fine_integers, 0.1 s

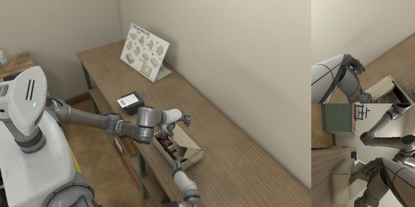R 531 -163 130, 78 41 -47, -29 90 32, 75, tips 11 5 134, 25 96 135, 7 96 135, -11 97 131. L 589 -23 239, 27 0 -96, -96 1 -27, 66, tips 12 -10 134, 25 -92 135, 7 -92 135, -11 -93 131. Base. Camera 130 -509 1056, 40 59 -70, 83 -56 -1
53055,-16267,13012,-1282,21035,5212,7510,1108,494,13423,2496,9648,13526,655,9599,13535,-1103,9714,13149,58876,-2289,23937,-20707,20835,-2796,6605,1191,-998,13412,2505,-9197,13544,671,-9249,13511,-1142,-9270,13146,0,0,0

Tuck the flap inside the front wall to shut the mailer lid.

53088,-16282,12974,-1294,21040,5204,9419,909,-605,13366,2496,10650,13527,655,10703,13536,-1103,10714,13150,58897,-2320,23918,-20704,20838,-2788,6679,1196,-929,13412,2504,-9133,13544,670,-9177,13500,-1143,-9309,13132,-15,-15,-4
